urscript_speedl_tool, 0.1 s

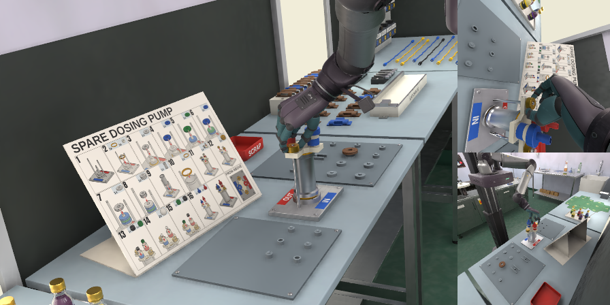R 90 406 1175, -20 86 46, -92 0 -40, 12, tips 15 28 124, 15 67 125, 6 43 74, -10 40 65, -22 39 59. Base. Camera 1369, -4 32 95, 99 13 0

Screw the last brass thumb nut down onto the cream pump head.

speedl(in_tool([-0.010, 0.007, 0.000, 0.52, -0.01, 0.95]), a=5)
rq_move(255)
set_thumb([0.000, 0.000, 0.000])
set_index([0.000, -0.020, -0.001])
set_middle([0.000, 0.001, -0.013])
set_ring([0.000, 0.000, -0.013])
set_little([0.000, 0.000, 0.000])
set_base([0.000, 0.000, 0.00])
